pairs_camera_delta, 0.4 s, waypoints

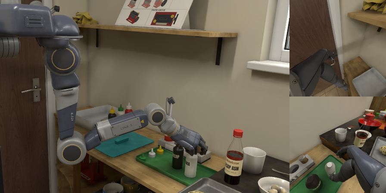R 182 203 1113, 18 67 72, 93 13 -35, 69, tips 15 5 125, 24 89 126, 6 88 126, -10 40 66, -21 39 59. L -501 -279 1554, 33 79 51, 63 22 -75, 96, tips 15 12 123, 21 -106 124, 4 -106 125, -13 -107 122, -28 -104 102. Base. Camera 602, 5 -97 -25

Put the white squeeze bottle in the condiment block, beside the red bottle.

R: position x=+3 y=+13 z=+15 rotation rx=-0.1 ry=+0.0 rz=+0.0 grip=-9 thumb thumb_x=+0 thumb_y=+7 thumb_z=+0 index index_x=+0 index_y=-6 index_z=+0 middle middle_x=+0 middle_y=-8 middle_z=+0 ring ring_x=+0 ring_y=+0 ring_z=+0 little little_x=+0 little_y=+0 little_z=-1 | L: position x=+0 y=+0 z=+0 | base forward=+0 left=+0 turn_left=+0.0
